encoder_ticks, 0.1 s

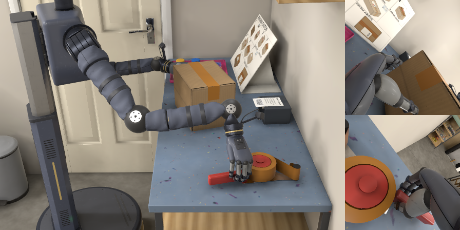R joints 25 48 3 64 8 -91 71, 459 -690 32, -5 6 -100, -9 -99 -5, 16, tips 16 29 124, 21 60 125, 4 60 125, -12 58 120, -27 56 109. L joints 18 14 -23 85 100 -38 13, 563 -16 120, -10 -100 1, -99 10 4, 96, tips 15 11 123, 21 -105 124, 4 -105 125, -13 -106 122, -28 -104 102. Torso joints 734. Base. Camera -130 -1658 889, 30 82 -49, 93 -36 -4
2328,2596,2084,2781,2138,1016,2851,16,16,29,124,21,60,125,4,60,125,-12,58,120,-27,56,109,2251,2205,1781,3014,3183,1619,2200,96,15,11,123,21,-105,124,4,-105,125,-13,-106,122,-28,-104,102,734,0,0,2048

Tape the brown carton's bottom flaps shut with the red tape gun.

2329,2596,2083,2778,2138,1018,2850,3,16,28,124,21,61,125,4,61,125,-12,59,120,-27,57,109,2270,2225,1739,3027,3133,1639,2328,73,15,-5,124,21,-90,125,4,-92,125,-13,-96,122,-27,-96,106,734,0,0,2048
